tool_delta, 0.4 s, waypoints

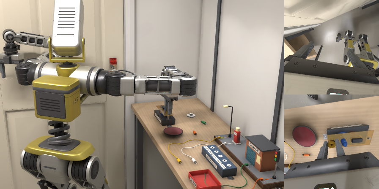R 138 771 1902, 0 100 0, -37 0 93, 24. L -643 601 1932, 0 100 0, 95 0 -32, 110. Base. Camera 846, 0 34 94, 100 -1 0

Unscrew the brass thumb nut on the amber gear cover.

R500500500500500404476 B500500500
